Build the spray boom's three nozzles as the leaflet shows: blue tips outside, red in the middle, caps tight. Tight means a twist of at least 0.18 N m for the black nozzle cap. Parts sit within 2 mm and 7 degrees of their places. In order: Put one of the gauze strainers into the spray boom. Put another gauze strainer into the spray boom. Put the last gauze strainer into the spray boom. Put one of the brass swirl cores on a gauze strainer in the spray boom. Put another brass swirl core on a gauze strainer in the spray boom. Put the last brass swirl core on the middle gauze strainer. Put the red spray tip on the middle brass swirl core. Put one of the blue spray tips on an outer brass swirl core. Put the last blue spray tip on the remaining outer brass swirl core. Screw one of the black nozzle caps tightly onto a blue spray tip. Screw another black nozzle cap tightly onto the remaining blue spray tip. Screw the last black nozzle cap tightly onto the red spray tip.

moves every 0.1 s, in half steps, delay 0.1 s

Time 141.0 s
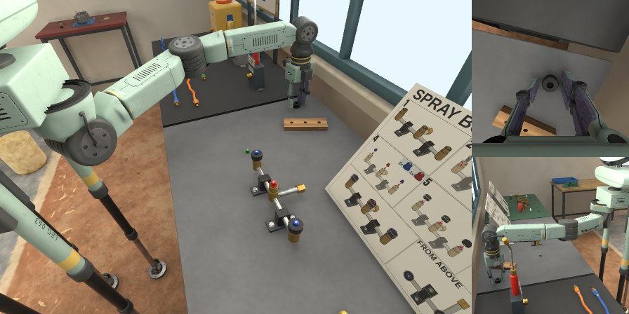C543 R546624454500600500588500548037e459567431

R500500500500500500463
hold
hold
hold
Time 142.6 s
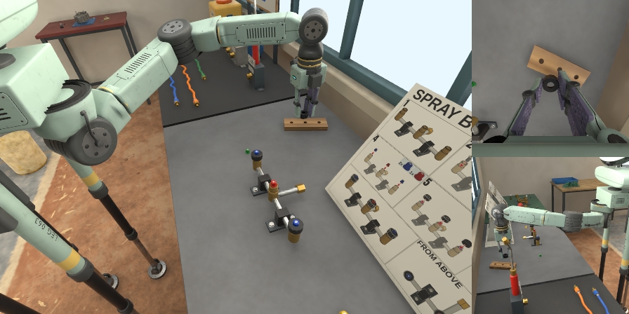C543 R543609412501600501595499531027e455556431

R476480399498514501500
R469480402498512501500
R464480402499512503500
R459480406499512503500e505488491
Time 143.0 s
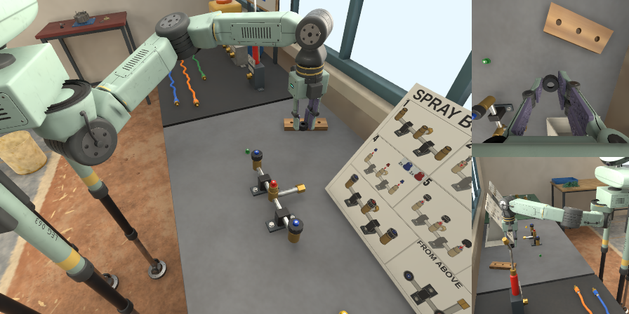C543 R537605391500600500598499522027e455551429

R458482407500512500500
R454482409498512501500
R451482408498514501500
R451484408498514501500
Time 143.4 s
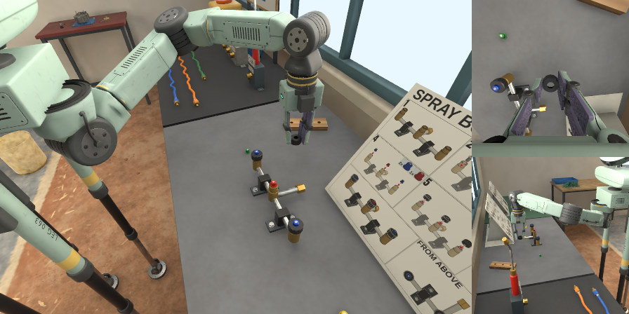C543 R528601371501600500599499513027e456548427

R454484409498512501500
R454484409501512502500
R453486411501512502500
R456490419498512501500e523490473
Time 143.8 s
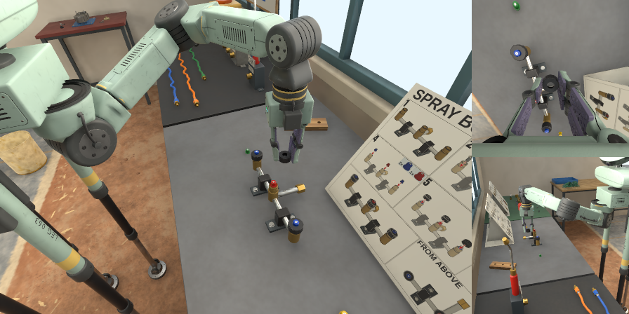C543 R518598352500600501600500504027e460543421

R465498434498510501500e522498480
R479510457498506501500
R490520478
R498516494
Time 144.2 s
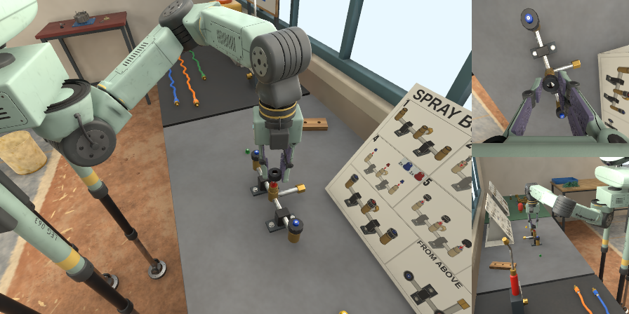C543 R513599342500600500600500499027e464543418

hold
hold
hold
R501510502500488500500
R499520503500474500500
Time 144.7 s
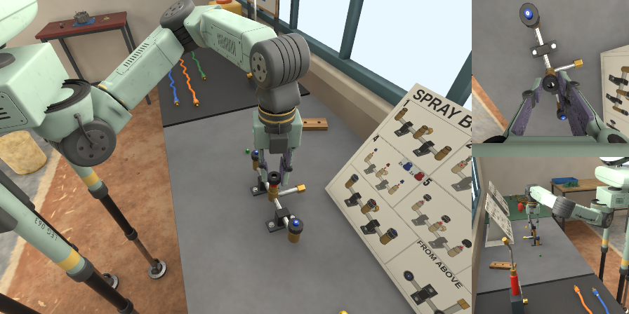C543 R512600342500600500600500500027e464544418

R499524503500466500500
R500518500500468500500
R500514500500480500500
R500510500
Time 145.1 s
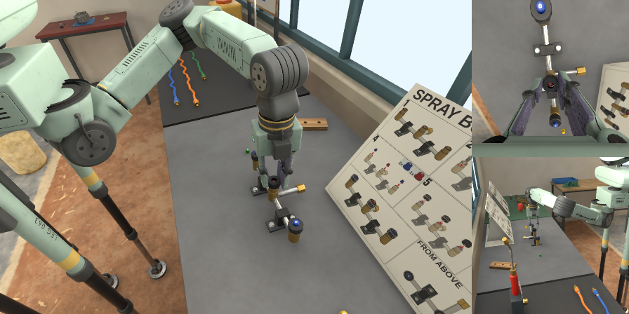C543 R512605342500600500598500522027e463543418

R500508500
hold
hold
R503502501500546500500
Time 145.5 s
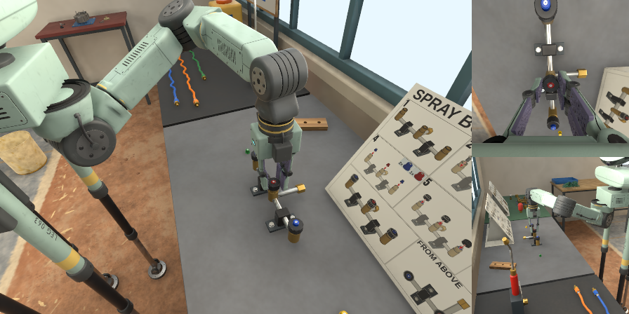C543 R512606342500600500597500523027e463543418

R503502501500594500500e515540509
R503502501499612498500
R500502500499614498500
R500502500500616500500
